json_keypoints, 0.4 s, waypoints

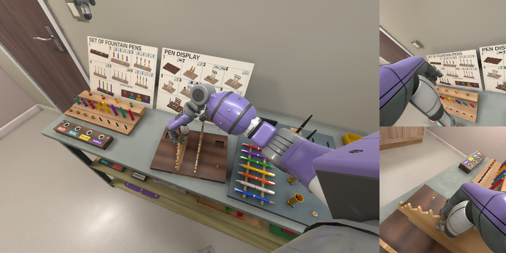R 441 -118 76, -24 -3 -97, 38 92 -12, 0, tips 15 40 124, 21 55 126, 4 53 125, -12 51 121. L 574 32 504, 0 0 -100, -100 0 0, 96, tips 15 12 123, 21 -106 124, 4 -106 125, -13 -107 122. Base. Head -21 50. Camera 100 -28 590, 60 -23 -77, -36 -93 0
{"right": {"points": [468.9, -114.1, 192.7, 436.9, -126.8, 77.3, 444.4, -108.4, 74.9], "thumb": [15.3, 40.2, 123.6], "index": [20.6, 55.5, 125.6], "middle": [3.9, 52.9, 125.3], "ring": [-12.3, 50.7, 121.1]}, "left": {"points": [574.2, 32.1, 624.2, 516.1, 31.7, 504.3, 632.1, 31.6, 504.2], "thumb": [15.1, 12.0, 123.1], "index": [21.1, -105.7, 124.2], "middle": [4.0, -106.2, 125.3], "ring": [-12.5, -106.9, 121.5]}, "base": [0.0, 0.0, 0.000], "head": [-0.367, 0.873]}

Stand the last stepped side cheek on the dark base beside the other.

{"right": {"points": [450.8, -137.9, 193.6, 431.1, -134.8, 74.8, 438.8, -116.4, 75.7], "thumb": [16.7, 79.2, 99.7], "index": [19.0, 26.5, 109.6], "middle": [4.9, 41.0, 118.9], "ring": [-11.5, 45.9, 118.8]}, "left": {"points": [573.7, 32.3, 624.5, 515.9, 31.8, 504.4, 631.9, 31.8, 504.6]}, "base": [-0.1, 0.1, 0.000], "head": [-0.366, 0.871]}
